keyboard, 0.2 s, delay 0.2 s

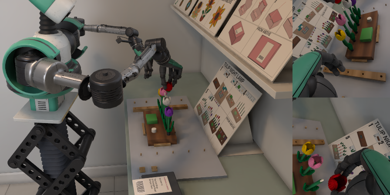R 83 487 1232, 0 100 0, 65 0 76, 28, tips 14 23 125, 25 66 126, 6 66 125, -10 41 60, -22 40 55. L -35 538 1512, -6 100 -5, -68 0 74, 55, tips 15 -12 124, 24 -82 125, 6 -81 125, -10 -40 66, -22 -39 59. Base. Camera 723, -1 40 91, 100 2 0

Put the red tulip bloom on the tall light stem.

R> x15
